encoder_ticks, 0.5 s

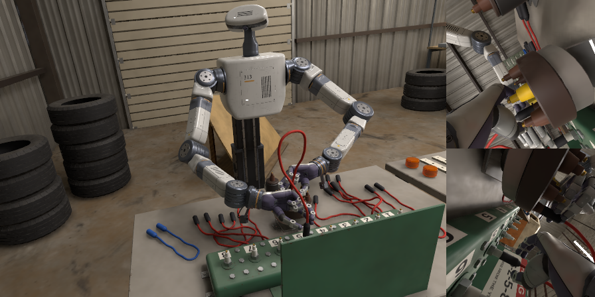R joints 39 22 -37 61 117 -40 -165, 732 -89 133, 92 34 -22, -34 94 2, 33, tips 15 23 125, 24 71 126, 6 71 125, -10 40 66, -22 40 59. L joints 53 30 -81 84 -15 18 -12, 602 -61 149, 81 -56 -18, 57 82 -2, 25, tips 14 -27 124, 23 -67 126, 6 -67 126, -10 -41 62, -21 -40 56. Torso joints 820. Base. Camera 1391 -435 674, -91 18 -37, 23 97 -9
2496,2294,1627,2741,3379,1596,165,33,15,23,125,24,71,126,6,71,125,-10,40,66,-22,40,59,2647,2386,1131,3001,1875,2250,1909,25,14,-27,124,23,-67,126,6,-67,126,-10,-41,62,-21,-40,56,820,0,0,2048

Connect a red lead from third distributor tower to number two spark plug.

2478,2357,1587,2845,3374,1650,254,33,15,22,125,23,70,126,6,71,125,-10,41,65,-21,39,60,2658,2431,1110,3073,1877,2217,1930,24,14,-27,124,23,-67,126,6,-67,126,-10,-41,65,-22,-40,59,820,0,0,2048
